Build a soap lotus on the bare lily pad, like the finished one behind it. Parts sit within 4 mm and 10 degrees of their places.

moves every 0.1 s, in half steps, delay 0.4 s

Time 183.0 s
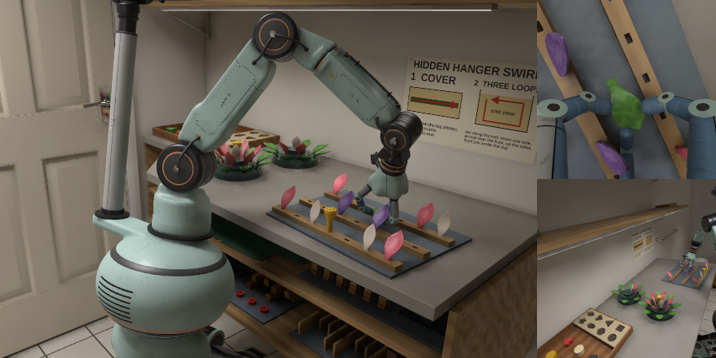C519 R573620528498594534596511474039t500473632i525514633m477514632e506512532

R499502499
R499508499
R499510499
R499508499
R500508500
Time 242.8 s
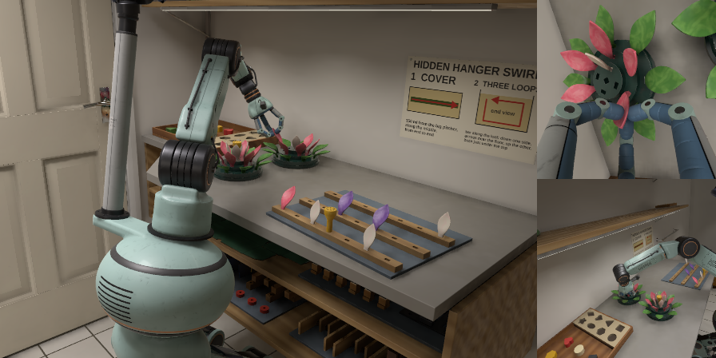C519 R508603677552584486419554523004t500488633i508505632m492504632e467529602

R507506505
R507508505
R504508504
R501508504
R503506503
R503506503
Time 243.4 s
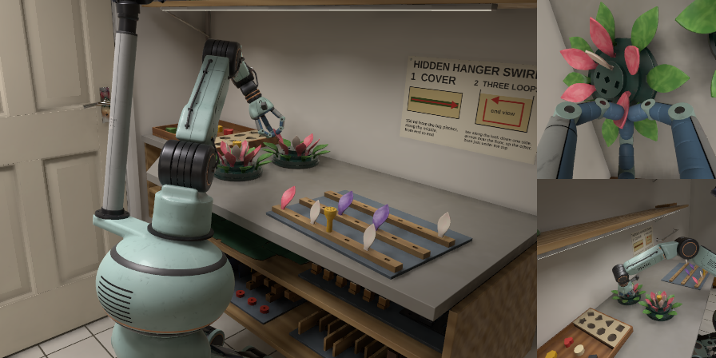C519 R509604678552584486419554523004t500488633i508505632m492504632e468530603

R501508501
R500508500
R500508500
R500510500
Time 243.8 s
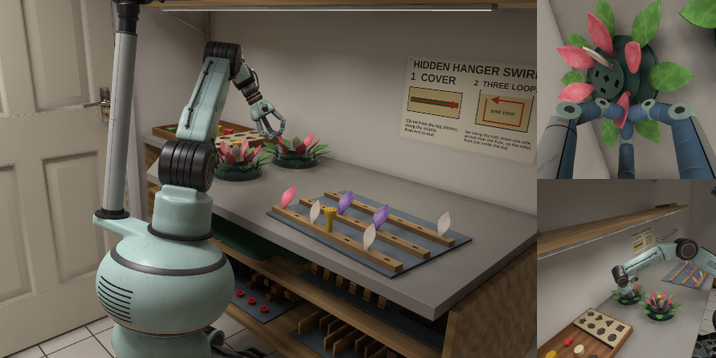C519 R510606679552584486419554523004t500488633i508505632m492504632e468531604

R500510500
R500510500
R500510500
R500510500
